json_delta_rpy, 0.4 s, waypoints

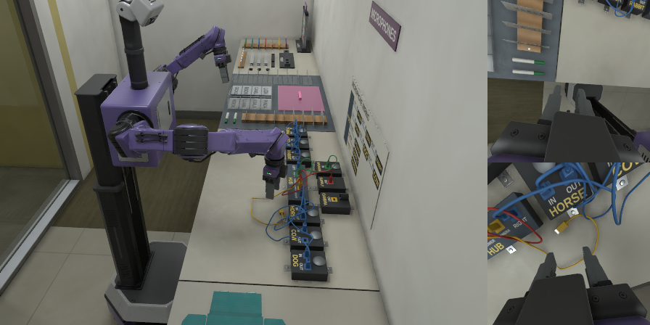R 543 -179 102, 0 2 -100, -34 -94 -1, 49. L 310 490 263, 20 -22 -96, -6 -98 21, 28. Base. Camera 505 -1312 951, -5 84 -54, 100 6 0

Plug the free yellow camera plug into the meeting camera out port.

{"right": {"position": {"x": 21.4, "y": -1.6, "z": 6.9}, "rotation": {"roll": 0.8, "pitch": 1.4, "yaw": -38.2}}, "left": {"position": {"x": 0.0, "y": -0.1, "z": 0.1}}}
